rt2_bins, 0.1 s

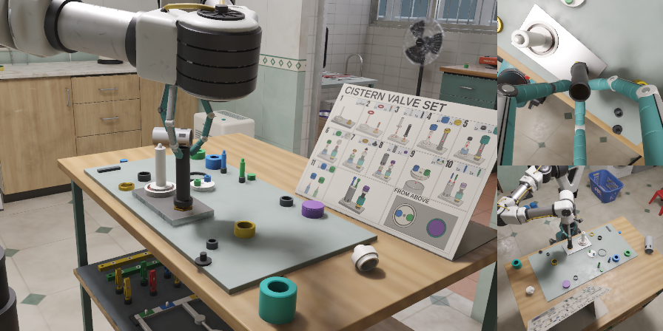R 366 -246 955, 2 1 -100, 3 -100 -1, 22, tips 0 -19 198, 17 9 199, -12 7 199. Base. Camera -203 -1025 1240, 66 68 -31, 72 -69 3

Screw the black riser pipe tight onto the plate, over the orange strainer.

0 128 129 128 128 128 85 228 128 128 128 128 128 128 128 128 128 128 128 128
